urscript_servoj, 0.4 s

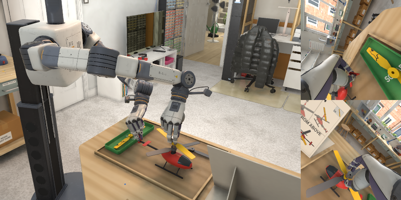R joints 98 24 -118 64 84 -100 141, 638 -297 967, 0 -1 -100, -24 -97 1, 32, tips 15 23 125, 24 70 126, 6 70 125, -10 41 60, -22 41 54. L joints 48 1 -65 83 65 -56 -65, 483 -215 894, 38 -31 -87, 48 87 -10, 0, tips 15 -40 124, 17 -52 125, 6 -45 62, -10 -43 56, -22 -41 51. Torso joints 723. Base. Camera 669 -1157 1521, -14 90 -42, 99 16 3
servoj([1.7083, 0.4192, -2.0652, 1.1105, 1.4646, -1.7478, 2.4535]) # right
rq_move(171) # right
set_thumb([0.015, 0.023, 0.125]) # right
set_index([0.024, 0.070, 0.126]) # right
set_middle([0.006, 0.070, 0.125]) # right
set_ring([-0.010, 0.041, 0.060]) # right
set_little([-0.022, 0.041, 0.054]) # right
servoj([0.8462, 0.0229, -1.1310, 1.4403, 1.1411, -0.9711, -1.1406]) # left
rq_move(255) # left
set_thumb([0.015, -0.040, 0.124]) # left
set_index([0.017, -0.052, 0.125]) # left
set_middle([0.006, -0.045, 0.062]) # left
set_ring([-0.010, -0.043, 0.056]) # left
set_little([-0.022, -0.041, 0.051]) # left
set_torso([0.723])
set_base([0.000, 0.000, 0.0000])

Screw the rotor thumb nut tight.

servoj([1.8259, 0.6712, -2.1393, 1.5779, 1.1144, -1.3301, 1.9212]) # right
rq_move(178) # right
set_thumb([0.016, 0.024, 0.125]) # right
set_index([0.023, 0.070, 0.126]) # right
set_middle([0.006, 0.069, 0.125]) # right
set_ring([-0.010, 0.040, 0.065]) # right
set_little([-0.022, 0.040, 0.058]) # right
servoj([0.8482, 0.0223, -1.1307, 1.4417, 1.1405, -0.9733, -1.1377]) # left
set_thumb([0.018, -0.052, 0.120]) # left
set_index([0.018, -0.041, 0.121]) # left
set_middle([0.006, -0.045, 0.063]) # left
set_ring([-0.010, -0.044, 0.056]) # left
set_little([-0.022, -0.042, 0.051]) # left
set_torso([0.722])
set_base([0.000, 0.000, -0.0001])
